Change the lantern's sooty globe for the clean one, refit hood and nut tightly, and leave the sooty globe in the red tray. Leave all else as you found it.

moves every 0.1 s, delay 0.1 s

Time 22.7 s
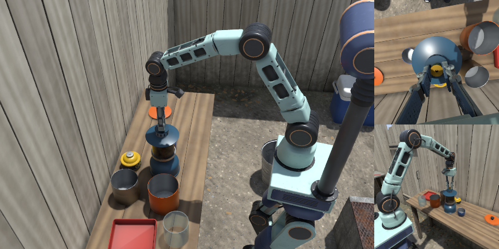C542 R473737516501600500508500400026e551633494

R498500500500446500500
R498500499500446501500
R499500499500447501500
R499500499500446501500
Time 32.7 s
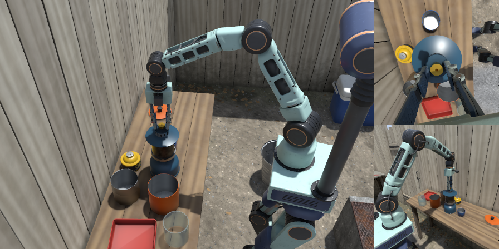C542 R473737516500600500599500487036e554634502

R500500500500553500500
R500500500500554500500
R500500500500553500500
R500500500500554500500
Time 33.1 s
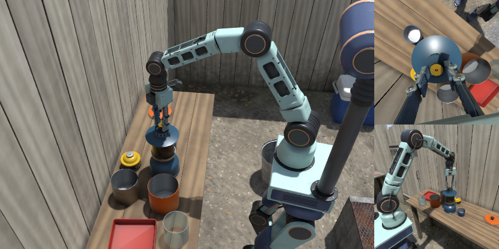C542 R473737516500600500560500420036e552633498

R500499500500553500500
R500500500500553500500
R500500500500553500500
R500500500500554500500
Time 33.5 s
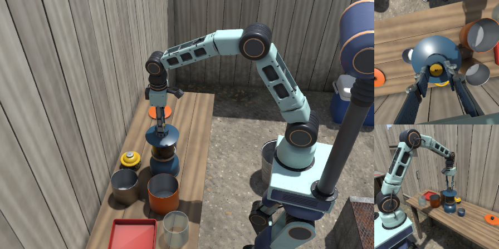C542 R473736516500600500484500401036e551633493

R500500500500553500500
R500500500500554500500
R500500500499553500500
R500500500500553500500
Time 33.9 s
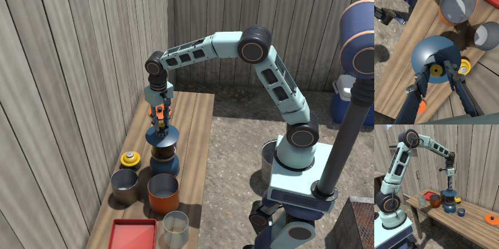C542 R473736516500600500417500444036e550633489

R500500500500554500500
R500500499500553500500
R500501500500553500500
R500501500500554500500
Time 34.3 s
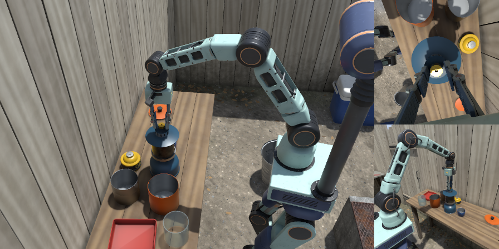C542 R473736516500600500402500520036e548634485

R500500500500550500500
R500500500500531500500
R500500500500511500500
hold
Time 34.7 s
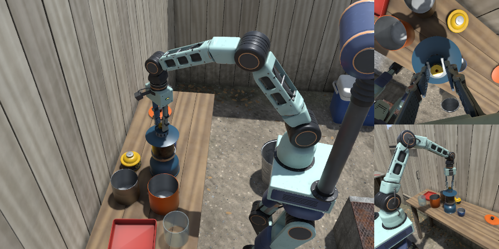C542 R473736516500600500436500577036e547634481

R500500500500500500484
hold
hold
hold
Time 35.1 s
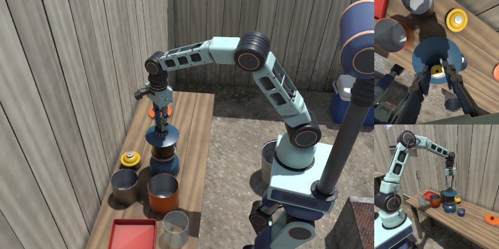C542 R473737516500600500437500578027e547634481

hold
hold
R501500500500477500500
R501500500500455500500
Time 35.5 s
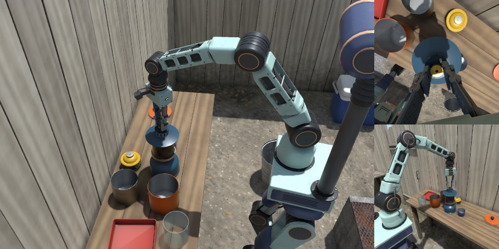C542 R473737516500600500437500578026e547634481

R500500500500447500500
R500500500500446500500
R500500501500447500500
R500500501500446500500
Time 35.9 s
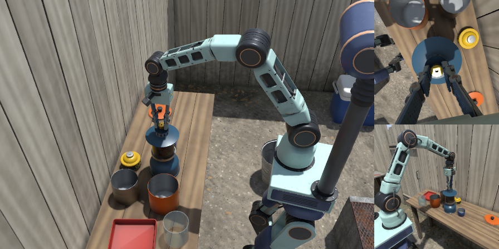C542 R473737516500600500401500516026e548634485

R499500501500446500500
R499500501500446501500
R499500501500446501500
R498500501500447500500
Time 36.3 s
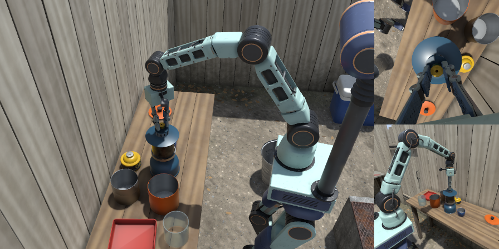C542 R473737516501600500420500440026e550633489

R498500500500446500500
R498500500500447501500
R498500500500447501500
R498500500500447501500
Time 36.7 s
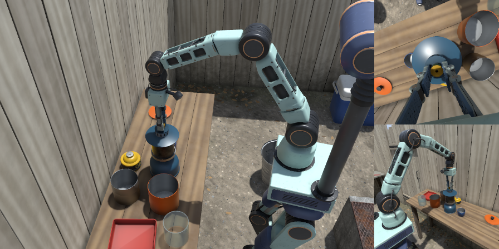C542 R473736516501600500488500401026e551633494

R498500499500447501500
R498500499500446501500
R498500499500446500500
R498500499500447500500
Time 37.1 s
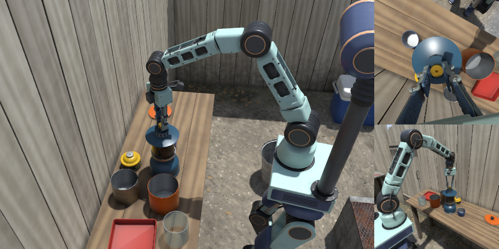C542 R473736516501600500563500423026e552633498

R498500498500446501500
R499499498500446501500
R499499498500447500500
R499499498499446500500
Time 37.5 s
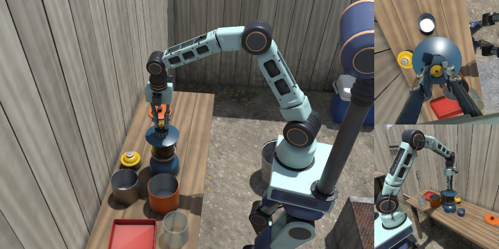C542 R473736516500600501600500492026e554634502

R500499498499446500500
R500499499500447500500
R500498499500446500500
R500498499500451500500
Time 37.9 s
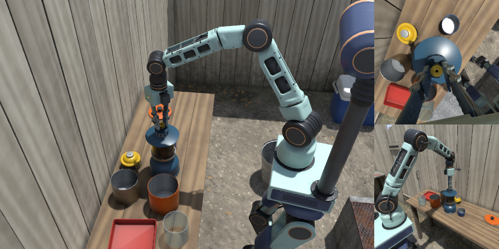C542 R473736516500600501574500567026e555635507

R501499499499469500500
R501500500500489500500
hold
hold
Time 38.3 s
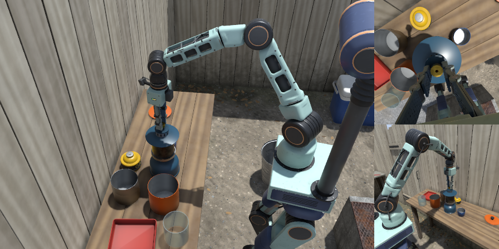C542 R473736516499600500535500594026e556636511

R504485502499502499500
R509473507499504499500
R522480519500510500500
R533498529500516500500
